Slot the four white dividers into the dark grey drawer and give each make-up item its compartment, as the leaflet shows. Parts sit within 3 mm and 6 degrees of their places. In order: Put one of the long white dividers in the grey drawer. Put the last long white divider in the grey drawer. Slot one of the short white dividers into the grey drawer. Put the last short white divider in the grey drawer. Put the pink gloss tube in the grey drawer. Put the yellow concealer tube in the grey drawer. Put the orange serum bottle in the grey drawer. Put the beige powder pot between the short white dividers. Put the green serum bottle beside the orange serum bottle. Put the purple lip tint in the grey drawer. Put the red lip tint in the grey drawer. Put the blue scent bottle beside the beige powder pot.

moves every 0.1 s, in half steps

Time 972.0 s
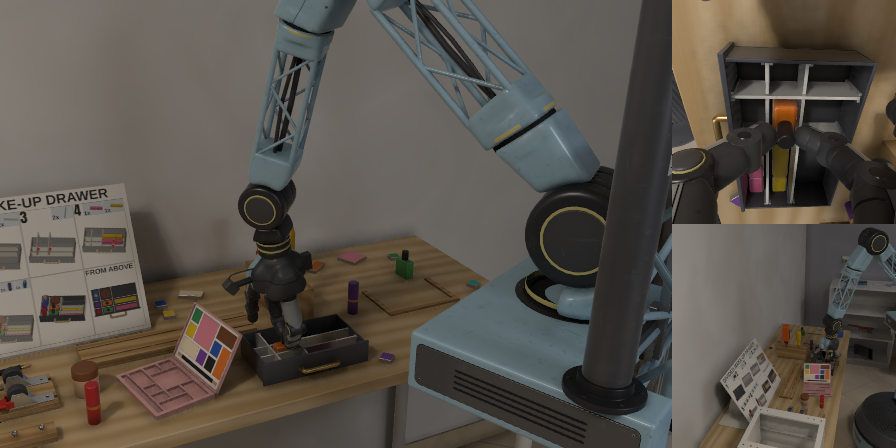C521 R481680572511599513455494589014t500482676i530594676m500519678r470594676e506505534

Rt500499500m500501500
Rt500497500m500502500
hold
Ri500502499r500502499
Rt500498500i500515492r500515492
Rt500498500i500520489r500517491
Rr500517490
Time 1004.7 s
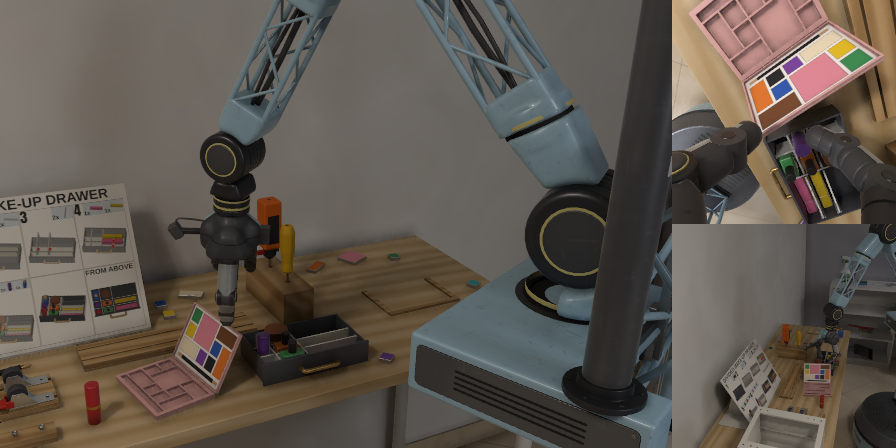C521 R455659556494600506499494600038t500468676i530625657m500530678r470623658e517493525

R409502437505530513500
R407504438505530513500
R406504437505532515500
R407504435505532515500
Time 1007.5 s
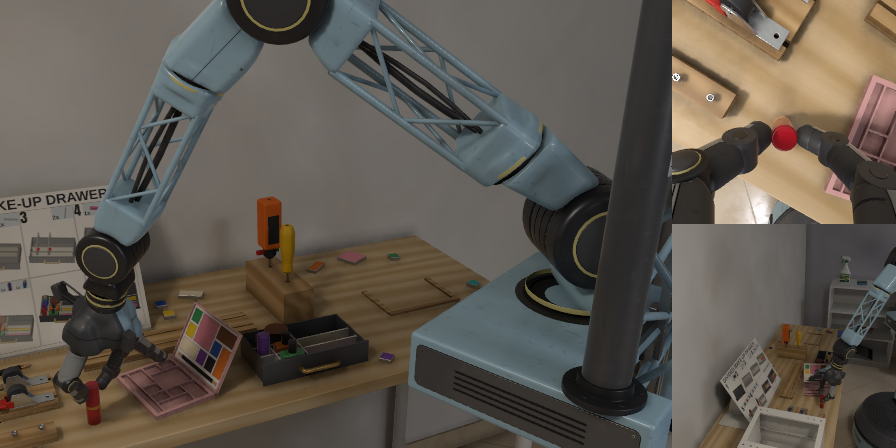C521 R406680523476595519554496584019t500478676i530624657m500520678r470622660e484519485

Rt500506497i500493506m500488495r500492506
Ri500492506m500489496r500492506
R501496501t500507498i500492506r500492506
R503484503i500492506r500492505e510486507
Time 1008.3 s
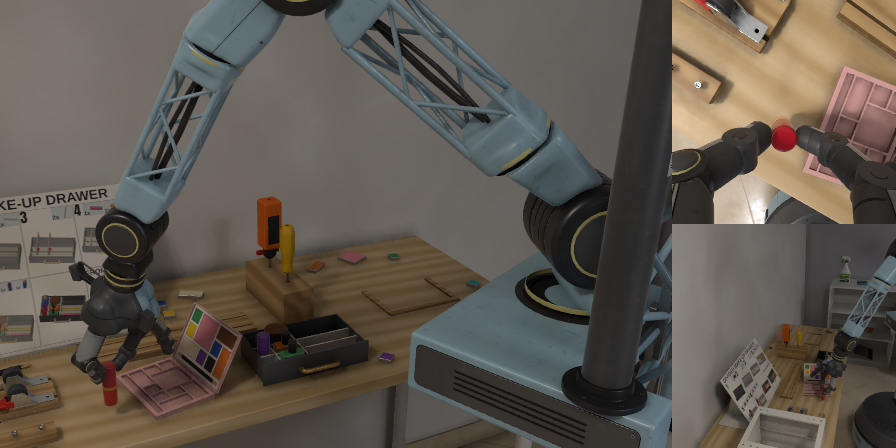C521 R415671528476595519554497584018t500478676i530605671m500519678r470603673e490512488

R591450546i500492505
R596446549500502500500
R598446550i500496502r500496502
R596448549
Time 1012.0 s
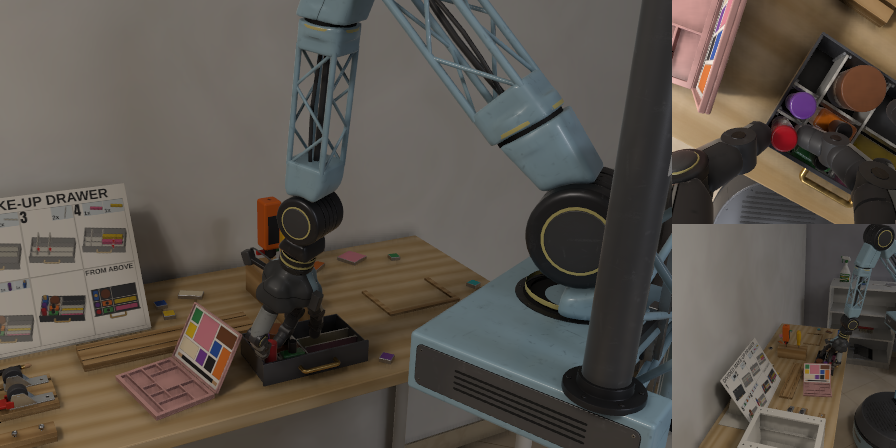C521 R476679560476595519556497583021t500477676i530596675m500521678r470595676e510500530

Rt500499500
Rt500496500m500503500
Rt500496500
Rt500497500i500502499r500502499
Rt500499500i500515492r500515492
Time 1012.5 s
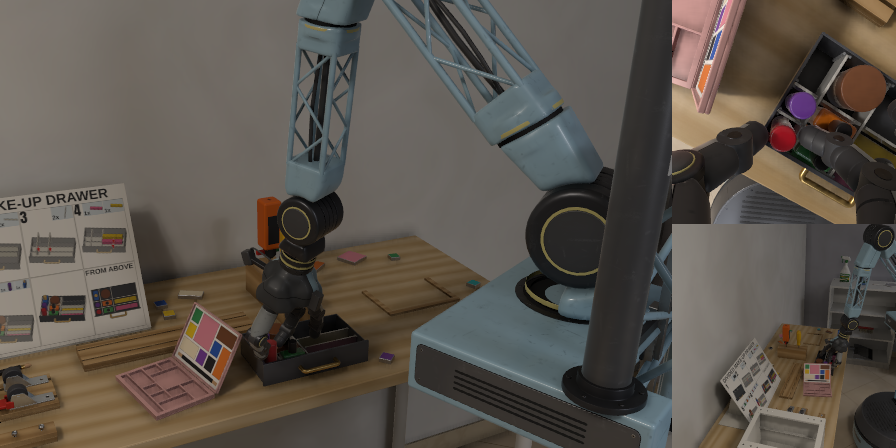C521 R476679560477595519556497583027t500473676i530596676m500524678r470595676e510500530

Ri500517491m500501500r500517491
Ri500516490r500517490
Ri500515489r500515489
Ri500513490r500513490
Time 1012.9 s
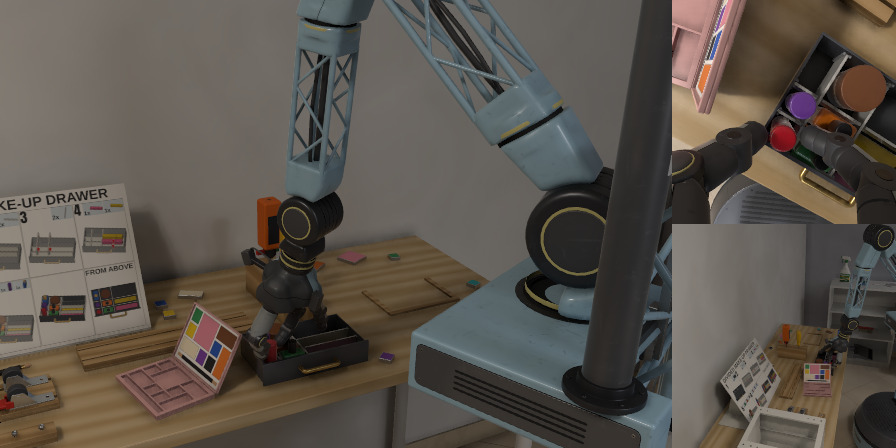C521 R476679560477595519556497583028t500473676i530614665m500524678r470614665e510500530

Rr500510492
R500496500i500505496
R500482500i500502498r500503498
R504466501
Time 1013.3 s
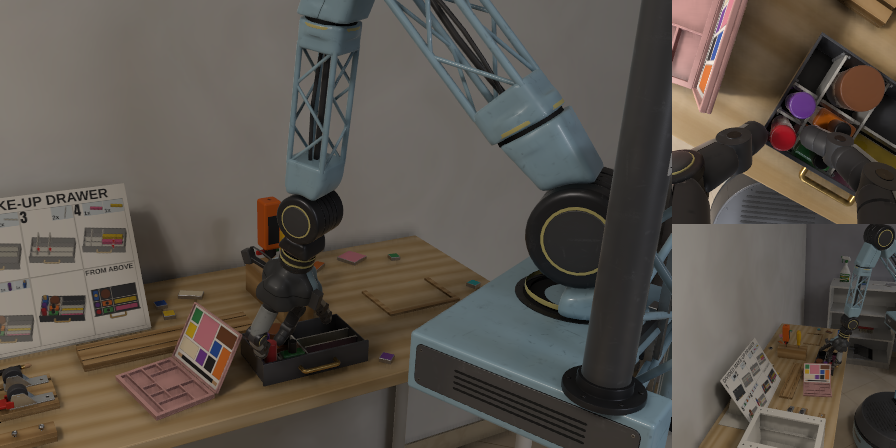C521 R476677560477595519556497583028t500473676i530624658m500524678r470624658e512498529

R514454508497502500500
R530454515496506499500t500499500m500502500
R553468528494510497500t500498500
R575486537493514496500
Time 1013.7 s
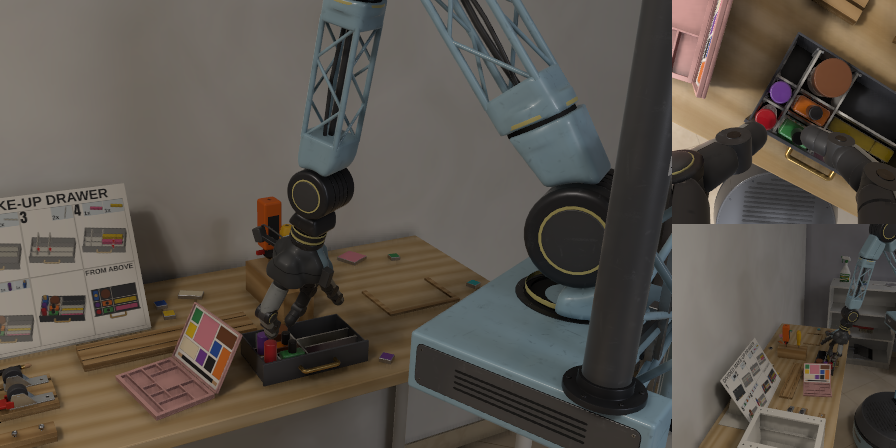C521 R482669563478596518559498581030t500473676i530624657m500526678r470625657e523491530

R584494542493516496500t500499500
R584496542493514496500
R581496540493514496500
R582498541493516496500
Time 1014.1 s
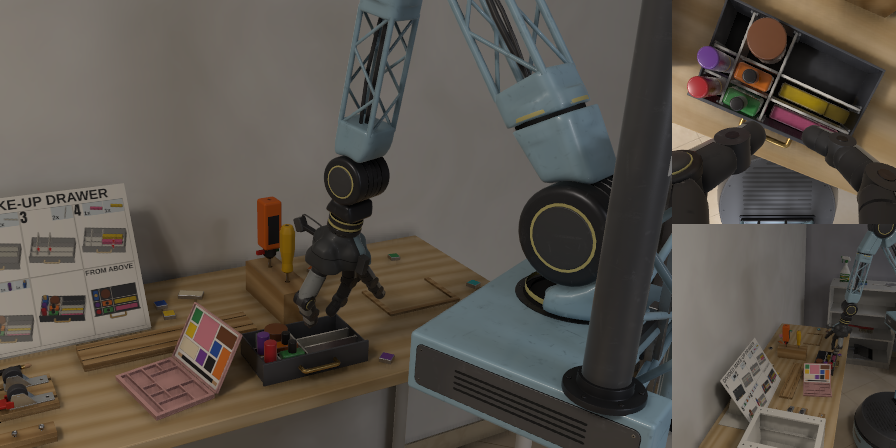C521 R500668571482597515567501574031t500472676i530624657m500526678r470624657e536489541

R582498541494516497500
R582496541494514497500
R584496542493514496500
R588496544494516495500
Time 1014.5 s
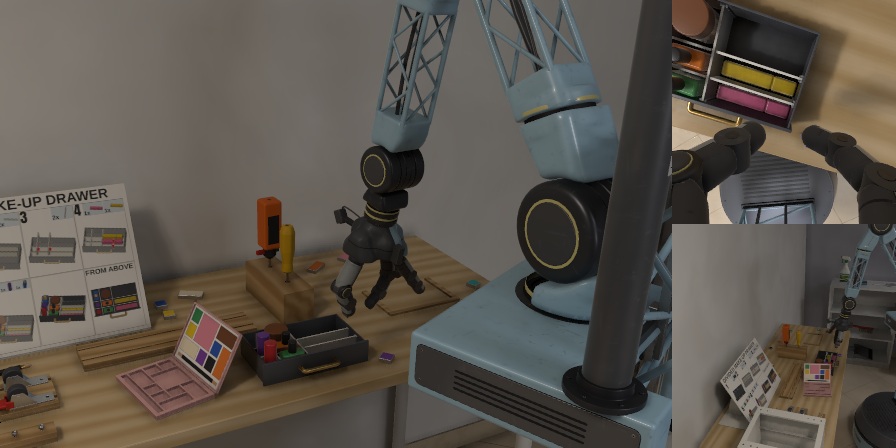C521 R515667579485598513574502567031t500472676i530624657m500526678r470624657e550487550

R594496546494518495500
R599496549493518493500
R604496553493520493500
R605496552493520493500
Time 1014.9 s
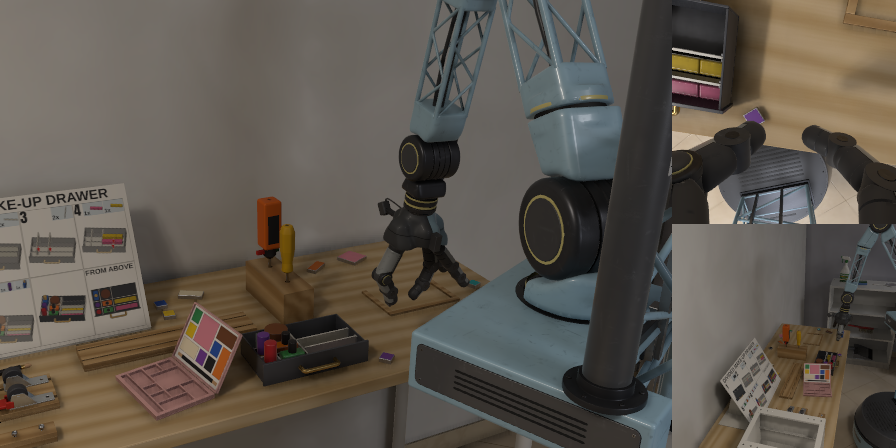C521 R536666589491599509582503557031t500472676i530624657m500526678r470624657e564487555

R605494552494520495500
R607496553496520493500
R607496553494520492500e547506517
R602496552494520492500
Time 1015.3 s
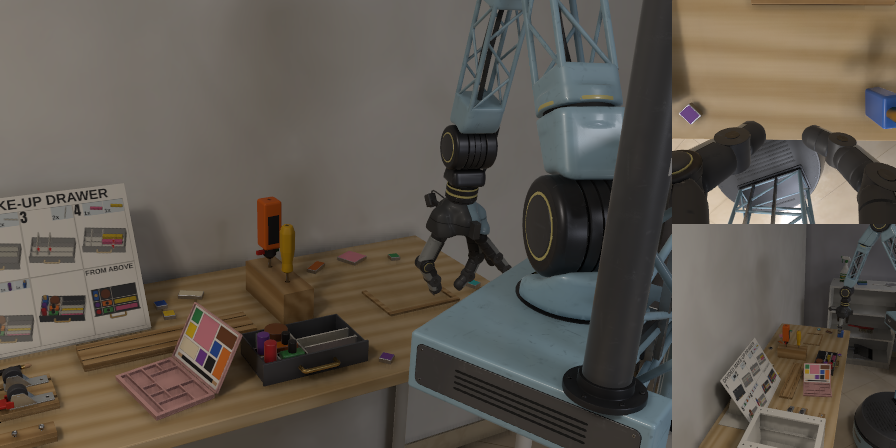C521 R561665602496600505591501542031t500472676i530624657m500526678r470624657e576488559

R599496549496518493500
R589496545496516493500
R576496538497514492500
R565498533498512493500
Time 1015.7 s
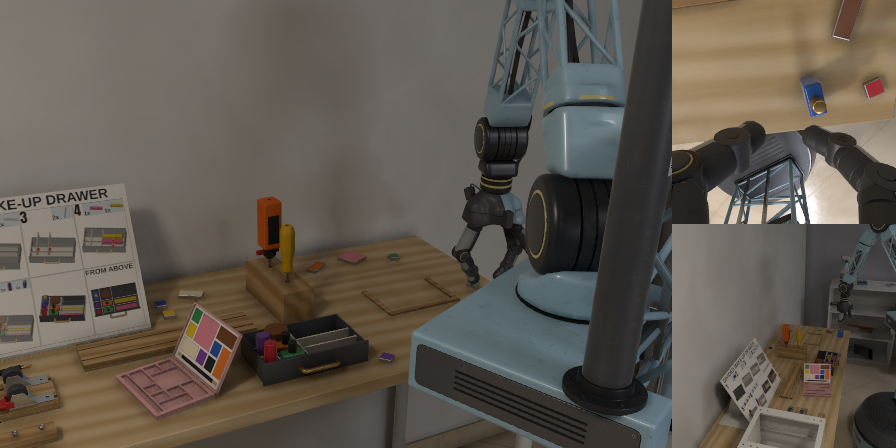C521 R581664611501600501595498530031t500472676i530624657m500526678r470624657e583490563

R549502524498510496500
R536506517500508497500
R519512509
R506512503
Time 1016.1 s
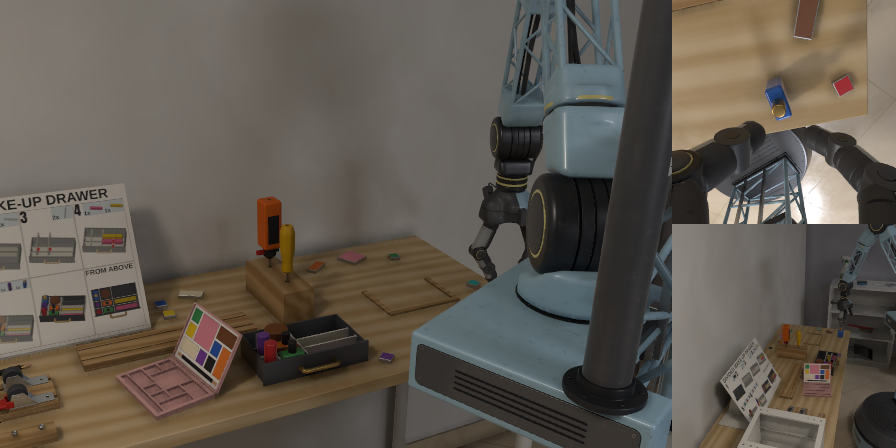C521 R589666615503600501597497525031t500472676i530624657m500526678r470624657e586492566

hold
R500502500
hold
hold
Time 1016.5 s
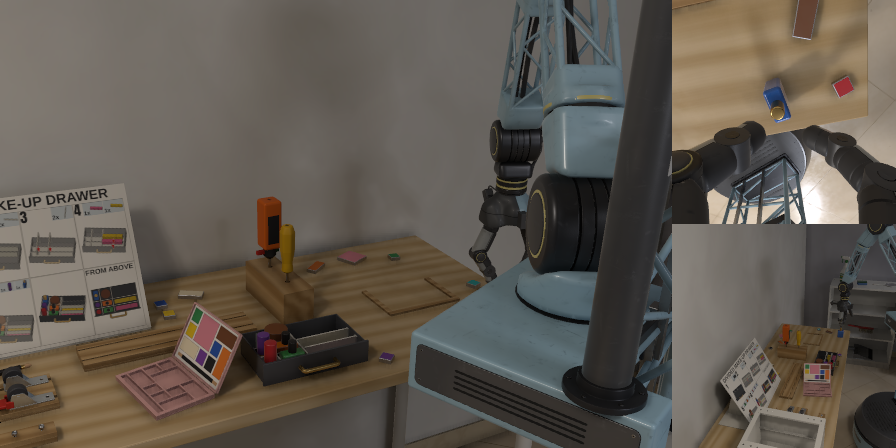C521 R589667615503600501597496525031t500472676i530624657m500526678r470624657e585492567

R494512503
R490524505
R492532506
R493534504t500502500m500498500
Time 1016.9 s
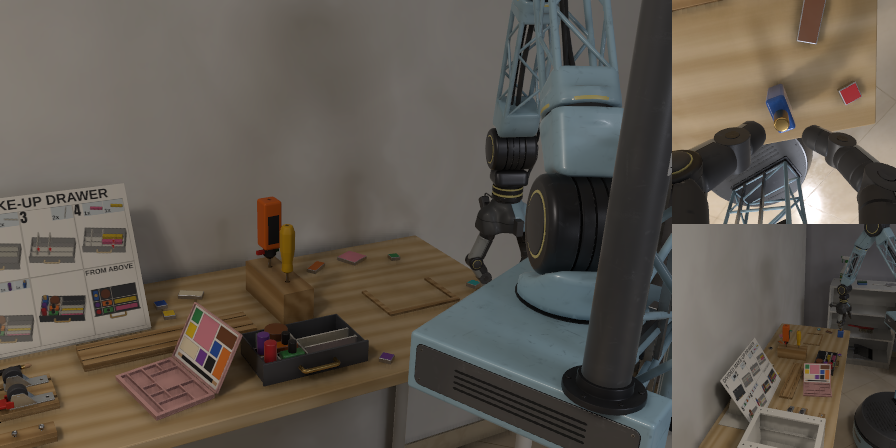C521 R588672616503600501597496525031t500472676i530624657m500526678r470624657e584495570

R496532502t500505500m500494500
R499530501
R500522500t500505500m500494500
R500514500t500505500m500494500
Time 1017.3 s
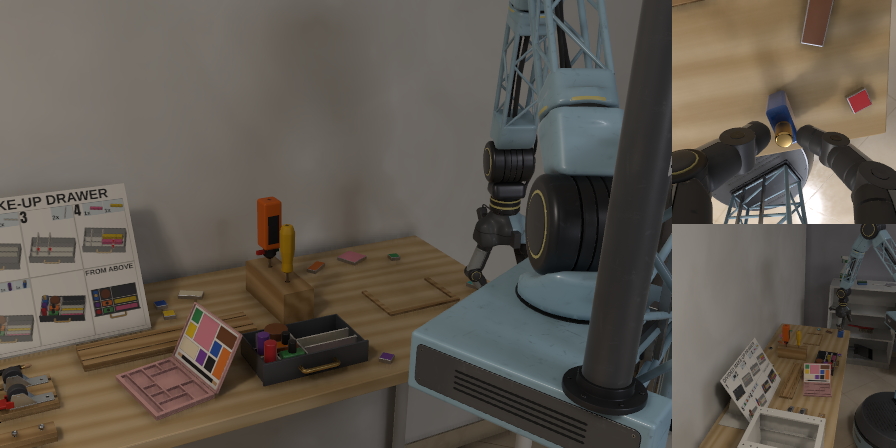C521 R587678617503600501597496525020t500477676i530624657m500520678r470624657e583500576

Rt500505500m500494500
Rt500505500m500494500
Rt500505500m500494500
Rt500501500m500497499
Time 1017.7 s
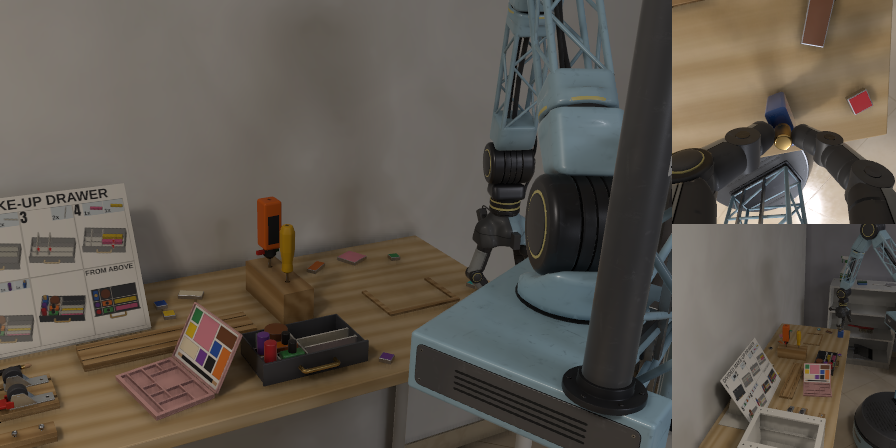C521 R587678617503600501597496525013t500480676i530624657m500516679r470624657e583500576

Rt500503498i500497503m500493496r500498501
Rt500506497i500493506m500489494r500494505
Ri500493506m500489495r500492507
Rt500507498i500492506r500492506
